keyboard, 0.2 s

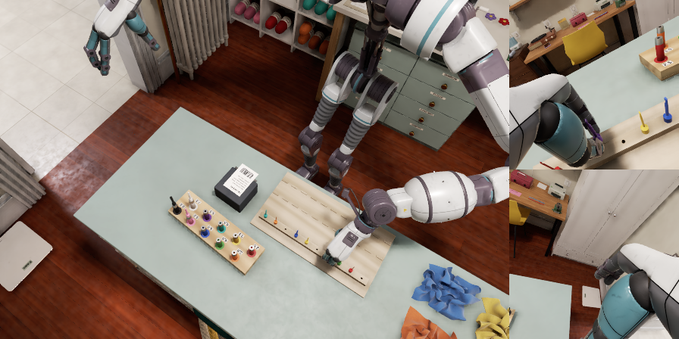R -311 656 692, 0 100 0, -83 0 -56, 119, tips 21 -13 152, 30 130 154, 6 130 155. L 261 1171 333, -14 99 2, 57 6 82, 0, tips 21 -45 153, 25 -72 155, 8 -54 85. Base. Camera 1242, 1 87 49, 100 -1 0

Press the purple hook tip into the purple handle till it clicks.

L> a39 r20 w6 middle 1 0 -3
